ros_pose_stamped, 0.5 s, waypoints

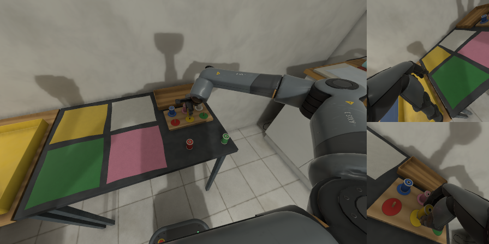R 628 -157 65, 0 0 -100, 100 -6 0, 22, tips 17 25 123, 25 64 125, 6 64 124, -14 43 56. L 341 501 231, 0 0 -100, -100 0 0, 96, tips 17 13 122, 29 -106 123, 6 -107 125, -18 -107 121. Base. Head -12 48. Camera 127 -16 553, 65 -14 -74, -21 -98 0
right_pose: {position: {x: 0.6279, y: -0.1565, z: 0.0646}, orientation: {x: 0.726, y: 0.687, z: -0.002, w: 0.001}}
right_gripper: {position: 0.0224}
right_thumb: {thumb_x: 0.0175, thumb_y: 0.0253, thumb_z: 0.1234}
right_index: {index_x: 0.0251, index_y: 0.0644, index_z: 0.1247}
right_middle: {middle_x: 0.0056, middle_y: 0.0641, middle_z: 0.1241}
right_ring: {ring_x: -0.0136, ring_y: 0.0430, ring_z: 0.0560}
left_pose: {position: {x: 0.3413, y: 0.5012, z: 0.2307}, orientation: {x: 0.707, y: -0.707, z: 0.000, w: 0.000}}
left_gripper: {position: 0.0960}
left_thumb: {thumb_x: 0.0169, thumb_y: 0.0126, thumb_z: 0.1220}
left_index: {index_x: 0.0291, index_y: -0.1060, index_z: 0.1235}
left_middle: {middle_x: 0.0056, middle_y: -0.1069, middle_z: 0.1246}
left_ring: {ring_x: -0.0180, ring_y: -0.1070, ring_z: 0.1210}
base: {forward: 0.0000, left: 0.0000, turn_left: 0.000}
head: {pan: -0.208, tilt: 0.839}

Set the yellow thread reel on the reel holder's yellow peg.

right_pose: {position: {x: 0.6276, y: -0.1569, z: 0.0516}, orientation: {x: 0.726, y: 0.687, z: -0.002, w: 0.000}}
right_gripper: {position: 0.0074}
right_thumb: {thumb_x: 0.0185, thumb_y: 0.0413, thumb_z: 0.1194}
right_index: {index_x: 0.0241, index_y: 0.0558, index_z: 0.1218}
right_middle: {middle_x: 0.0056, middle_y: 0.0567, middle_z: 0.1214}
right_ring: {ring_x: -0.0134, ring_y: 0.0425, ring_z: 0.0564}
left_pose: {position: {x: 0.3414, y: 0.5012, z: 0.2307}, orientation: {x: 0.707, y: -0.707, z: 0.000, w: 0.000}}
head: {pan: -0.207, tilt: 0.839}
